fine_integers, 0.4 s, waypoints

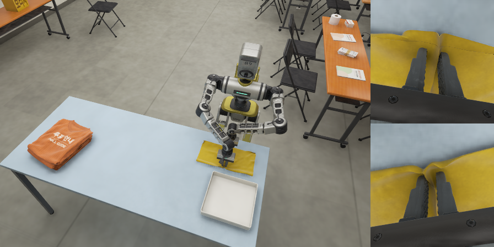R 526 3 14, 0 0 -100, 2 -100 0, 12. L 384 0 14, 0 0 -100, -2 100 0, 17. Base. Camera 1537 54 1430, -66 -22 -72, -32 95 1
52559,266,1355,-31398,-361,-46,1249,38359,-11,1376,-272,31369,-58,1652,0,0,0

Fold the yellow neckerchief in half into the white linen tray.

52559,255,1155,-31399,-364,-58,1220,38372,21,1177,-275,31376,-34,1253,26,13,4
